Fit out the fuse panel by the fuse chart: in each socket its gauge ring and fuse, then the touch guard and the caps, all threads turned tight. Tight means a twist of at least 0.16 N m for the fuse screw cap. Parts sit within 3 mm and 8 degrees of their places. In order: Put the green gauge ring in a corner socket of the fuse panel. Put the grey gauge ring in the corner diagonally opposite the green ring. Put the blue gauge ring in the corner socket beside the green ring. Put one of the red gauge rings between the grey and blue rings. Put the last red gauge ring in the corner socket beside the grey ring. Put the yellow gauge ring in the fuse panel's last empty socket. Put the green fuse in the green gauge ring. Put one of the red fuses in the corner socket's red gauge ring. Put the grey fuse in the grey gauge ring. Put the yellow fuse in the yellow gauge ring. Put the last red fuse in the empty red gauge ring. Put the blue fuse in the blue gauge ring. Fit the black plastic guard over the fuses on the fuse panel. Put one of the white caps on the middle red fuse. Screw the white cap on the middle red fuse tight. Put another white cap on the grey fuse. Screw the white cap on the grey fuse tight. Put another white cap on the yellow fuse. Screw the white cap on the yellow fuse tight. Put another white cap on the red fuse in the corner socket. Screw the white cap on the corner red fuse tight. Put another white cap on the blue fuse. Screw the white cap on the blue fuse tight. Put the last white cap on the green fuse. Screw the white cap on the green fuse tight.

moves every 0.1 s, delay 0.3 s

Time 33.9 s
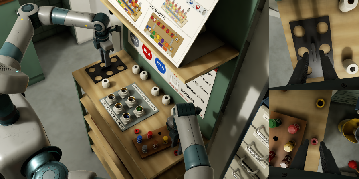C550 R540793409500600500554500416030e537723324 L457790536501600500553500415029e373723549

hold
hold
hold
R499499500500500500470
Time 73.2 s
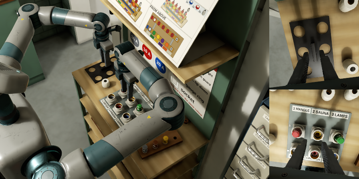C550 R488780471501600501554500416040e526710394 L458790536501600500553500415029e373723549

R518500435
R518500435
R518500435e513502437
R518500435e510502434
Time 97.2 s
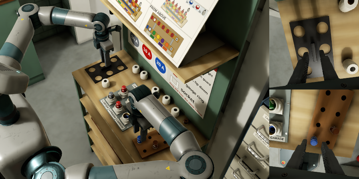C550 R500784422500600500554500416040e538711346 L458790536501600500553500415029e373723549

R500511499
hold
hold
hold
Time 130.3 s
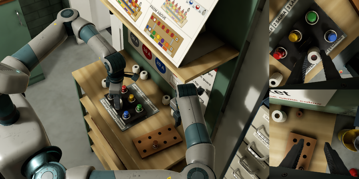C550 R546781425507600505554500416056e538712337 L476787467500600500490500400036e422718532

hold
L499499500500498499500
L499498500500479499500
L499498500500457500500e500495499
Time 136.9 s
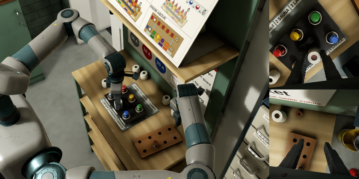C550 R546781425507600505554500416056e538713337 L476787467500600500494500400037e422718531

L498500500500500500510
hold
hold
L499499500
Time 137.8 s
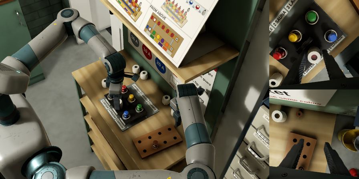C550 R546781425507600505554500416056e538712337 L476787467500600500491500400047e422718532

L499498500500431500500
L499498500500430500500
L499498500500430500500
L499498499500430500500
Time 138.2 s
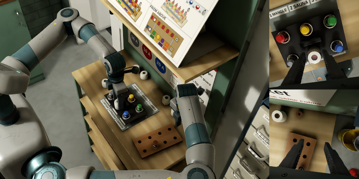C550 R546781425507600505554500416056e538713337 L476787467500600500557500418047e422716531

L499499499500430499500e499493500
L498499500500430499500
L498499500500430499500
L498499500499430500500
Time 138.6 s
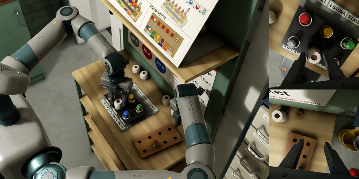C550 R546781425507600505554500416056e538713337 L476786467500600500597500476047e422714531

L499499500499430500500e500494499
L499499500500431500500
L499499500500431500500
L499499500500430500500
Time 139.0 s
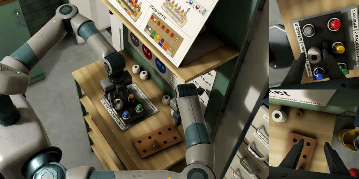C550 R546781425507600505554500416056e538712337 L476786467500600500576500564047e421711531

L499499500500430499500e499493499
L499499500500430499500
L498499500500431500500
L499499500500430500500e501493498
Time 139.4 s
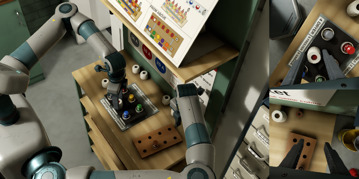C550 R546781425507600505554500416056e538712337 L476786467500600500515500599047e421709531

L499499500500430500500
L499499500500433500500e501490497
L498500500500451500500
hold
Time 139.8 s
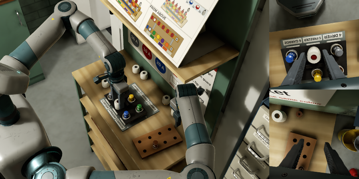C550 R546781425507600505554500416056e538712337 L476786467500600500437500578047e421707530

L499499500500491500500
L499499500500498500500
hold
hold
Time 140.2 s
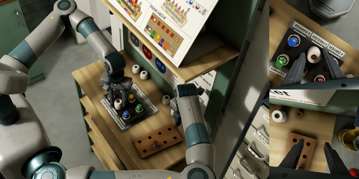C550 R546781425507600505554500416056e538712337 L476786467500600500403500525047e421704529

L499499500500500500460
L499499500500500500460
L498499500500500500463
hold
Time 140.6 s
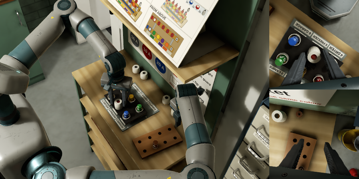C550 R546781425507600505554500416056e538712337 L476786467500600500403500524037e421704529

L498499500500511500500
L498499500500532500500
L498499500500553500500
L498499500500565500500
L498499500500569500500e501509501
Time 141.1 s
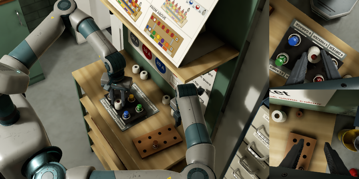C550 R546781425507600505554500416056e538712337 L476786467500600500404500527037e421704529

L498499500500570500500
L498499500500570500500
L498499500500570500500
L498499500500570500500e501509501
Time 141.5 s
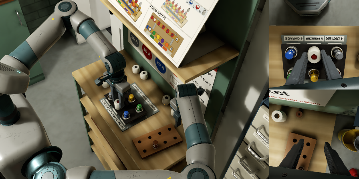C550 R546781425507600505554500416056e538712337 L476786467500600500442500581037e421707530

L498499500500570500500
L498499500500570500500
L498499500500570500500e501509501
L498499501500570500500
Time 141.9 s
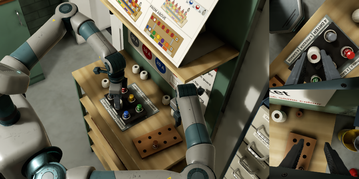C550 R546781425507600505554500416056e538712337 L476786467500600500521500598037e421710531

L498499501500570500500
L498499501500570500500e501506500
L498500501500570500500
L498500501500570500500
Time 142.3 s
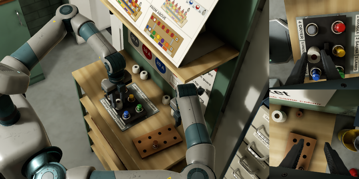C550 R546781425507600505554500416056e538712337 L476786466500600500591500541037e421713531

L499500501500569500500
L499500501500569500500e501506500
L499500501500570500500
L499500500500570500500
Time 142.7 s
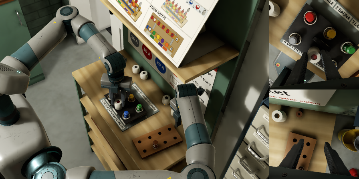C550 R546781425507600505554500416056e538712337 L476787466500600500595500470037e421715531

L498500500501571500500
L498500500501560500500
L498499500500539499500
L499499500500518499500
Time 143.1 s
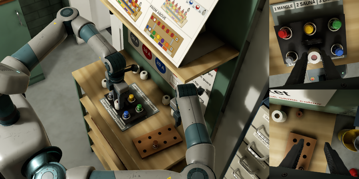C550 R546781425507600505554500416056e538712337 L477787467500600500543500410036e422716531

hold
hold
hold
L499499500500501500520
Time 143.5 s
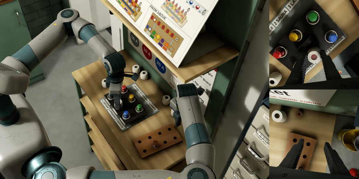C550 R546781425507600505554500416056e538712337 L476787467500600500491500400036e422718532

hold
hold
hold
L499498500
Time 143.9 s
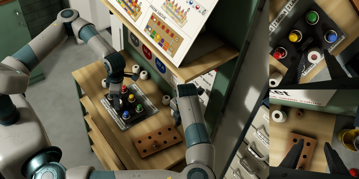C550 R546781425507600505554500416056e538712337 L476787467500600500491500400056e422718532

L499491500
L498483502e498488500
L493478513500493500500e487483506
L486478528500485500500e472485515
L479484542500479500500
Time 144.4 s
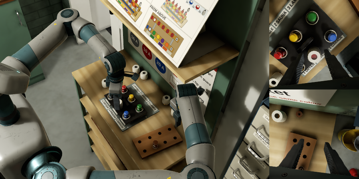C550 R546781425507600505554500416056e538712337 L476784467500600500490500400056e421717532

L476491549500477500500
L475496552500476500500
L475499552500476500500
L475502552500476500500
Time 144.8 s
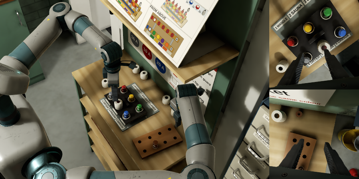C550 R546781425507600505554500416056e538713337 L472779476500600500507500400056e414713536

L475505551500476500500
L479514544501478500500e461507512
L483522534501482501500e473511508
L489524520501488501500
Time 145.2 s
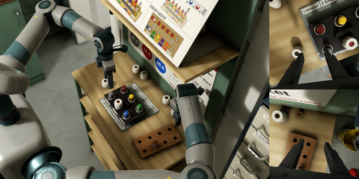C550 R546781425507600505554500416056e538712337 L464779494500600499535499406056e397714543

L495520510
L498512503
hold
hold
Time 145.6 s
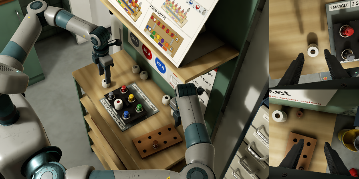C550 R546781425507600505554500416056e538712337 L459786506500600500553500415056e385718547

L499499499
hold
hold
L499510499
L499520500
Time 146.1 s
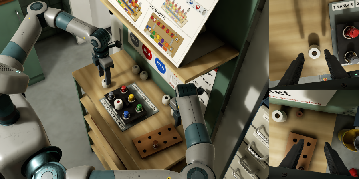C550 R546781425507600505554500416056e538712337 L458788506500600500554500416056e384719547

L499524500
L500519500
L499511499
L499505499
hold
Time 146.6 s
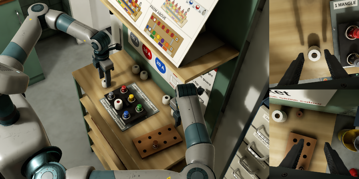C550 R546781425507600505554500416056e538712337 L458794506500600500554500416056e384723547

hold
hold
L499499499500500500460
L499499499500500500460
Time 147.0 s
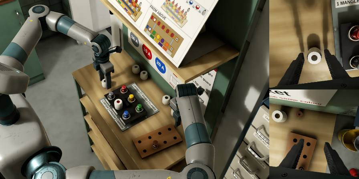C550 R546781425507600505554500416056e538712337 L458796506500600500554500416056e384724548

L499499499500500500460
L499499500500500500490
L500498500500499500490
L500494500500491499490
L500489499500480499500
L499484499500463500500e502490499
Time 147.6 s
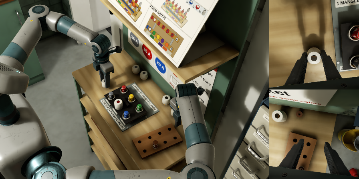C550 R546781425507600505554500416056e538712337 L458797506500600500554500416037e384724548

L499480499500448500500e502488499
L500478498500438500500e502486499
L500478497500435500500e502487499
L500478497500434500500e504487498
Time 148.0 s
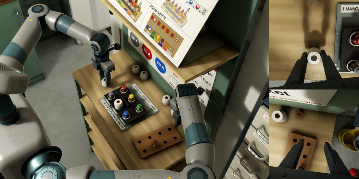C550 R546781425507600505554500416056e538712337 L458794506500600500570500429037e384723548

L500479496499434500500e503487498
L501479495500433500500e504486498
L501479494500433500500e504487498
L501479493500433500500e505485497
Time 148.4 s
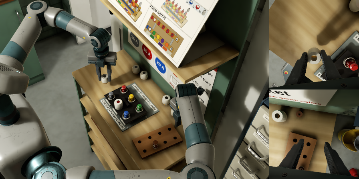C550 R546781425507600505554500416056e538712337 L459786505500600500600500506037e385717547

L501480491500433500500e507485496
L503482489500433500500e508484496
L503484487500433500500e510484495
L504486485500433500500
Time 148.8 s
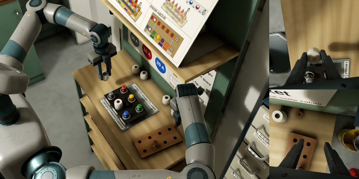C550 R546781425507600505554500416056e538712337 L459780504500600500573500568037e386713546

L504488483500433500500
L505491481500433500500
L506494480500434500500e516485492
L506496480500433500500
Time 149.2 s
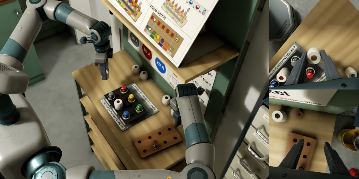C550 R546781425507600505554500416056e538712337 L461774499500600500492500600037e389706544

L506498480500433500500
L506499480500433500500
L506499480500434500500e517486490
L505500481500437500500e515485490
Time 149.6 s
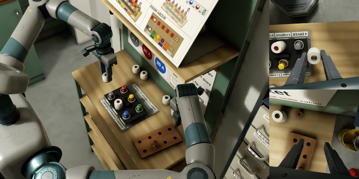C550 R546781425507600505554500416056e538712337 L463772493500600500430500572037e393702542

L505500481500444500500
L505502482500462500500
L504503484
L503503489500493500500
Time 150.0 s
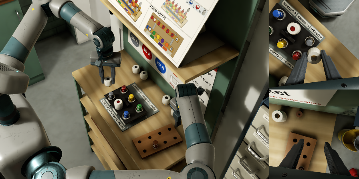C550 R546781425507600505554500416056e538712337 L465772487500600500400500502037e398697539

hold
hold
hold
L498507500
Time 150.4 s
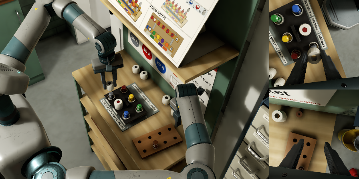C550 R546781425507600505554500416056e538712337 L467773481499600500405499468037e403694536

L499514500
L499520500
L499521500
L499522499500500499500
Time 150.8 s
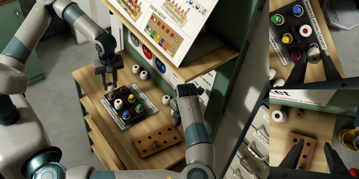C550 R546781425507600505554500416056e538712337 L467775481500600500405500468037e404696536

L499521499
L499517499
L499513500500504500500
L499507500500523500500
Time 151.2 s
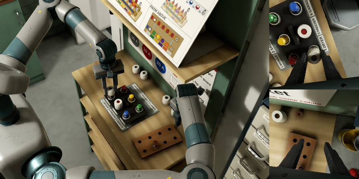C550 R546781425507600505554500416056e538712337 L467782481500600500405500468037e405699537

L499503500500545500500e502507501
L499502500500562500500
L499502500500568500500
L499502500500570500500
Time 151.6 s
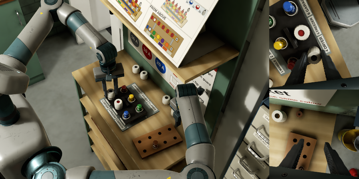C550 R546781425507600505554500416056e538712337 L467786481500600500402500481037e406702538

L499502500500571500500e502510501
L499502500500571500500
L499502500500571500500
L498502500500571500500e501509501
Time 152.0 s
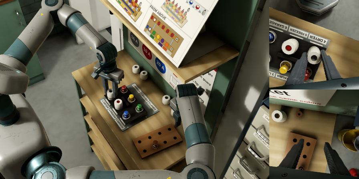C550 R546781425507600505554500416056e538712337 L467786481500600500424500565037e406706538

L498502500500571500500
L498502500500571500500
L498502500500570500500e501508501
L498502500500570500500
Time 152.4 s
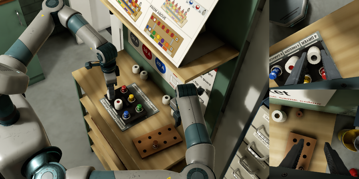C550 R546781425507600505554500416056e538712337 L467786481500600500487500599037e406708539

L499502500500571500500
L499502500500571500500e501508501
L499502500500571500500
L499502500500571500500
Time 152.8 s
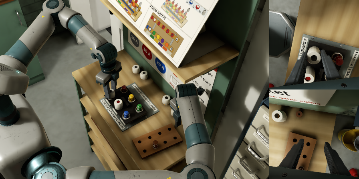C550 R546781425507600505554500416056e538712337 L467786481500600500564500576037e406710539

L499502500500571500500e501508501
L499502500500571500500
L499502500500571500500
L499502500500571500500e501509501
